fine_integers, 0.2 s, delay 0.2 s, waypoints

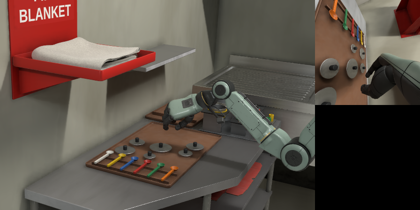R 445 567 89, 58 24 -77, -29 95 8, 14, tips 19 33 149, 21 79 150, 8 53 90, -14 49 80. Base. Camera -1286 713 716, 95 -5 -30, -3 -100 5
44458,56698,8888,-3244,24480,2293,1390,1921,3276,14855,2055,7886,14979,826,5266,9014,-1356,4870,7975,0,0,0

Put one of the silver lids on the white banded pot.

42069,59868,6892,-3376,24620,2257,1479,1940,3295,14863,2026,7837,15002,818,5268,8937,-1357,4898,7946,-63,-1,5
